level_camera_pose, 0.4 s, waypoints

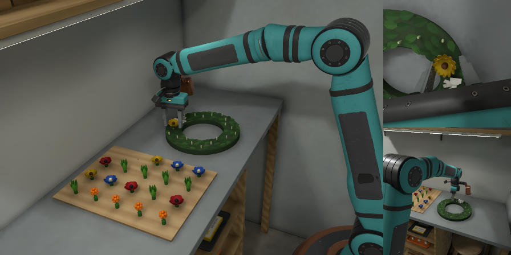R -92 646 1137, 0 100 0, -95 0 33, 46. Camera 692, -2 51 86, 100 4 0
R477661534500600500405500533046

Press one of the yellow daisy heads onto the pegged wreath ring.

R477654534500600499406500534046
